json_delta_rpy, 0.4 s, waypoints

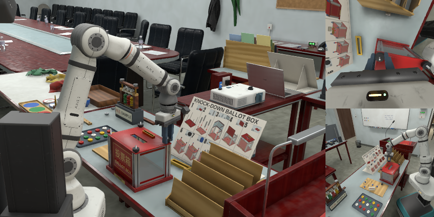R 330 -351 183, 0 0 -100, -81 58 0, 25. Base. Camera -964 -350 755, 95 1 -32, 2 -100 2

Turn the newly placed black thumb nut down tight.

{"arm": {"position": {"x": -0.1, "y": 0.6, "z": -0.2}, "rotation": {"roll": -0.1, "pitch": -0.1, "yaw": -51.6}, "grip": 0.00}, "base": {"forward": 0.1, "left": 0.0, "turn_left": 0.0}}
